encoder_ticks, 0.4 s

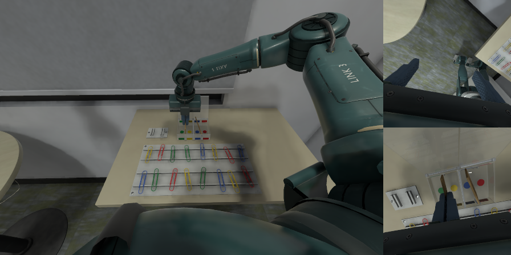R joints 110 32 -122 93 -77 67 -104, 513 -171 63, 8 -1 -100, -37 -93 -2, 2. L joints -8 137 21 84 136 -101 11, 389 395 374, 0 0 -100, 0 -100 0, 110. Torso joints 374. Base. Head -22 44. Camera 105 -31 444, 67 -27 -69, -38 -93 0
3302,2415,661,3102,1167,2813,861,2,1959,3602,2283,3008,3593,904,2174,110,374,0,0,2048,1795,2549

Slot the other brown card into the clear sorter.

3271,2409,676,3056,1212,2832,815,0,1959,3602,2283,3007,3593,904,2174,110,374,0,0,2048,1796,2548
